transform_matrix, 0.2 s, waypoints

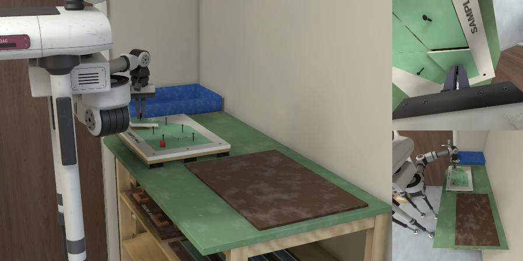R 445 549 91, -1 0 -100, -100 8 2, 6. Base. Camera 22 -1574 729, 28 91 -31, 96 -29 -1
matrix: -0.075 -0.997 -0.015 0.445 -0.997 0.075 0.004 0.549 -0.003 0.015 -1.000 0.091; gripper: 0.006
base: 0.000 0.000 0.000

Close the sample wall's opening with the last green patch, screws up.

matrix: -0.074 -0.997 -0.015 0.445 -0.997 0.074 0.005 0.549 -0.004 0.015 -1.000 0.087; gripper: 0.000
